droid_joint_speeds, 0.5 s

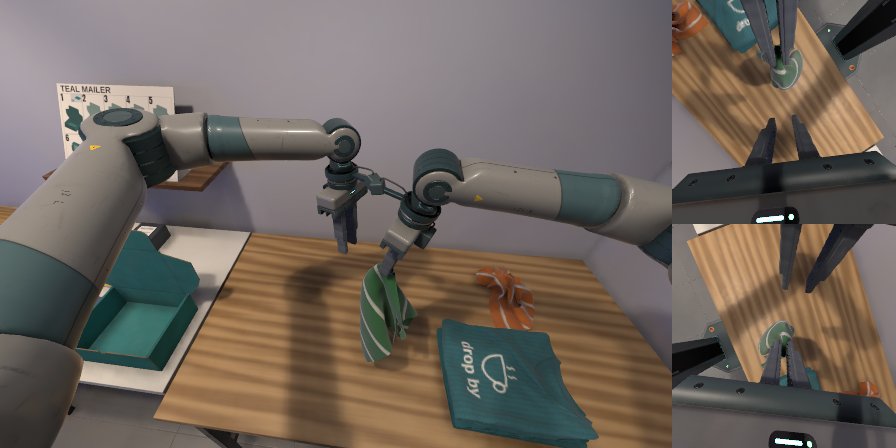R joints 89 30 -87 115 -95 82 24, 552 -48 1201, 10 18 -98, 88 -48 0, 10. L joints 97 23 -98 93 102 -80 -50, 613 50 1205, -7 -10 -99, -88 47 1, 30. Torso joints 932. Base. Head 8 40. Camera 142 12 1666, 76 11 -65, 14 -99 0

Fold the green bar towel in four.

[0.05, -0.03, -0.02, 0.02, -0.04, 0.08, 0.28, 0.96, -0.02, 0.28, 0.07, 0.11, 0.05, 0.06, 0.12, 0.75, 0.000, 0.000, 0.000, 0.000, 0.00, 0.00]
